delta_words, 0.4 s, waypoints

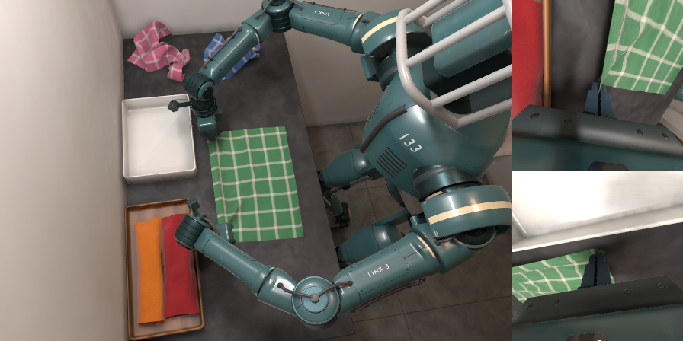R -71 1040 588, 12 99 -12, -15 14 98, 2. L -26 1036 266, 30 94 14, 94 -32 14, 2. Camera 1063, 5 91 42, 100 -6 0

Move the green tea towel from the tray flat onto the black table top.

R left 1 down 1 tipaway 1 close 2 L left 2 close 2
